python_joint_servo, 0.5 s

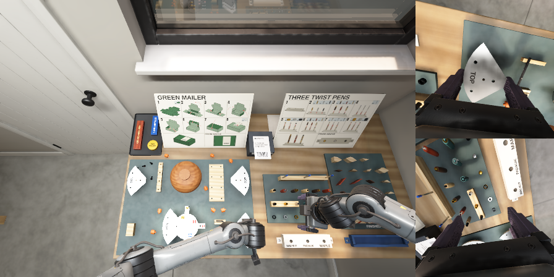R joints 8 77 -54 123 -55 -35 39, 220 -359 1029, 0 0 -100, -99 17 0, 94. L joints 5 -5 -75 73 -18 -78 93, 152 -151 906, 0 0 -100, 0 100 0, 85. Torso joints 786. Base. Head 0 69. Camera 216 0 1813, 36 0 -93, 0 -100 0
right.servo_j([0.137, 1.346, -0.946, 2.155, -0.968, -0.610, 0.689])
right.gripper.move(0.094)
left.servo_j([0.090, -0.087, -1.304, 1.269, -0.314, -1.364, 1.617])
left.gripper.move(0.085)
torso.move(0.786)
base.move(0.000, 0.000, 0.000)
head.move(0.001, 1.200)

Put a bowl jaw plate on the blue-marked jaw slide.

right.servo_j([0.137, 1.344, -0.946, 2.155, -0.969, -0.611, 0.689])
left.servo_j([0.065, -0.018, -1.272, 1.404, -0.399, -1.426, 1.543])
left.gripper.move(0.075)
